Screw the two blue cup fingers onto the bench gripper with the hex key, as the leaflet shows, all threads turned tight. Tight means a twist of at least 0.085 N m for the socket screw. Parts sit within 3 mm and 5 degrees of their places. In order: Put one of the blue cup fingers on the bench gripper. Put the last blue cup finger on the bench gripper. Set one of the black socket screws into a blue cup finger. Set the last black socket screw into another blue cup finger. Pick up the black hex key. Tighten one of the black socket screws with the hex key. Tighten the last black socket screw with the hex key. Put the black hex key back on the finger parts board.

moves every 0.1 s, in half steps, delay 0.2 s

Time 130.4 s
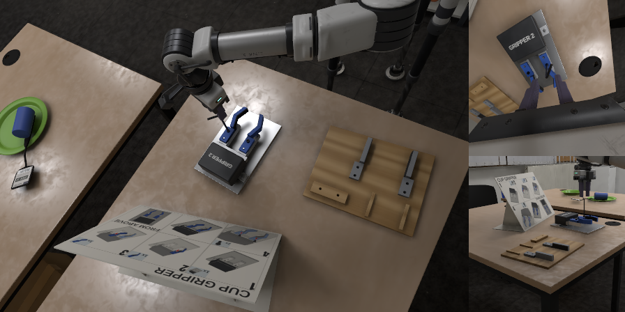C565 R451666350504600500423503564032e540609352

R500500500494384499500
R500500500496384501500e502502499
R500498500496384501500
R502502499494384499500
R500500500494386499500
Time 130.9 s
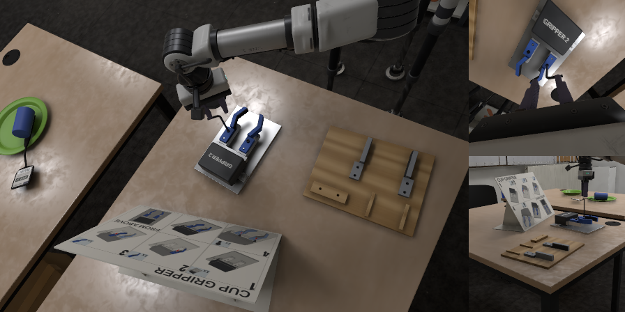C565 R451666350504600500407503464032e540606354

R500500500497402500500
R499498498497424500500
R500500500499456498500
R500500503500484500500
R500500500
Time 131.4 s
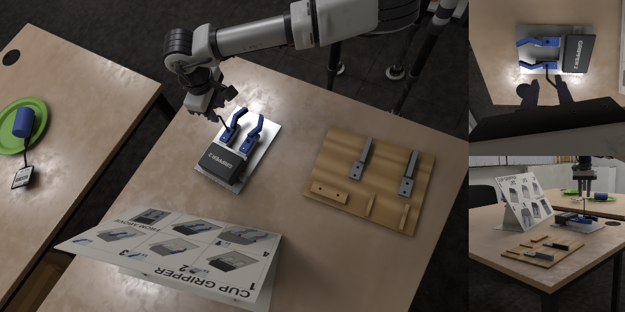C565 R452666349504600500467501406032e539602355

hold
R500500500
hold
R500502500
R502512499500500503500
R502522499501500504500
